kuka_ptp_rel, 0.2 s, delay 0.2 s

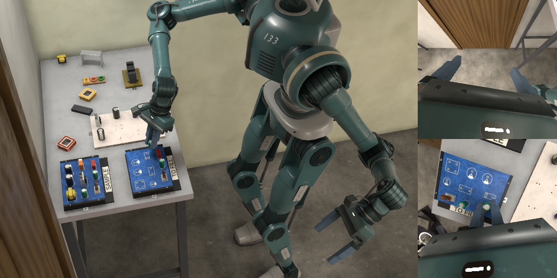R joints 68 28 -94 102 -129 69 57, 466 -49 897, 31 13 -94, 40 -92 0, 16. L joints -35 16 84 117 -96 90 -66, 174 558 1016, 75 -3 -66, -24 -94 -23, 110. Torso joints 479. Base. Camera 760 1230 2300, -25 -64 -73, -93 36 0

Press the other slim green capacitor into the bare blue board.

R: PTP_REL {A1 1.03, A2 -3.15, A3 -0.39, A4 -5.96, A5 8.02, A6 -3.98, A7 -20.86}
R: GRIP(0.2)
